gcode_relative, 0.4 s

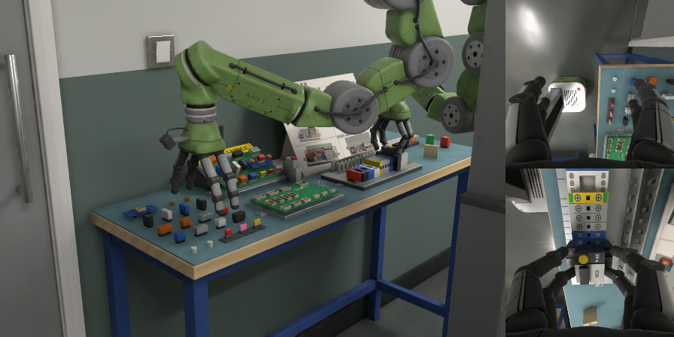R 391 -312 84, 2 0 -100, 100 0 2, 61, tips 18 -39 147, 18 39 147, -18 28 148, -18 -28 147. L 279 518 164, 0 0 -100, 100 -4 0, 126, tips 18 74 147, 18 -74 147, -18 -74 147, -18 74 147. Base. Camera -567 1185 545, 69 -66 -29, -69 -72 -1

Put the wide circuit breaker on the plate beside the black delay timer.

T1 G91 G1 X-2.2 Y0.9 Z-14.2 A-0.2 B-0.1 C0.0 S61.7
T1 M100 (middle) 0.0 10.2 1.1
T1 M100 (ring) 0.0 -11.5 2.6
T2 G91 G1 X-1.3 Y0.8 Z0.0
